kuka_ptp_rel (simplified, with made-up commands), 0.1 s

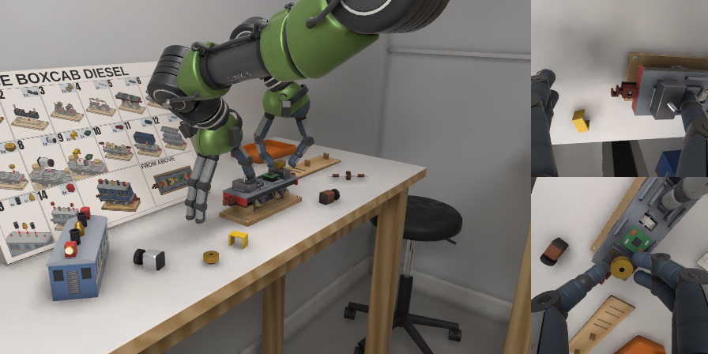R joints -22 32 44 -12 -111 -19, 551 -51 91, 4 3 -100, 76 65 5, 28, tips 0 -23 145, 12 22 146, -12 22 146. L joints -2 18 57 49 -80 79, 558 107 56, 1 -14 -99, -3 -99 14, 126, tips 0 75 145, 12 -75 147, -12 -74 146. Torso joints 843. Base. Camera 26 689 351, 58 -76 -31, -79 -61 2

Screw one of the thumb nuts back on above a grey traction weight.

R: PTP_REL {A1 -0.97, A2 -2.09, A3 3.38, A4 -5.26, A5 3.88, A6 -11.14}
R: GRIP(28.1)
L: GRIP(117.3)
